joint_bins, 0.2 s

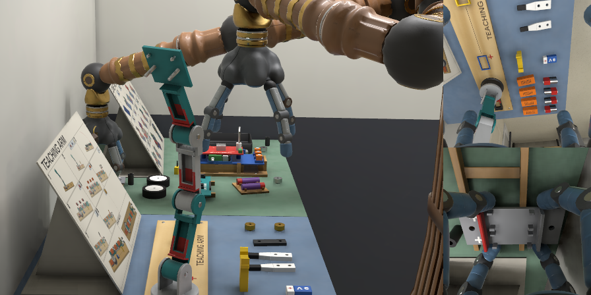R joints -27 82 109 47 -97 -70 19, 878 -175 20, 0 0 -100, 77 -64 0, 79, tips 0 -50 178, 49 -2 178, -3 49 178, -50 2 178. L joints 75 88 -80 135 95 -98 99, 480 333 287, 0 0 -100, -78 -63 0, 195, tips 0 110 179, 110 0 179, 0 -110 179, -110 0 179. Torso joints 390. Base. Camera 506 1751 652, 2 -96 -27, -100 -2 2

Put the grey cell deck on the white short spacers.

127 129 128 130 128 128 127 83 128 128 128 128 129 128 129 128 128 128 127 128 128 128 128 128 128 128 128 255 128 128 128 128 128 128 128 128 128 128 128 128 128 128 128 128
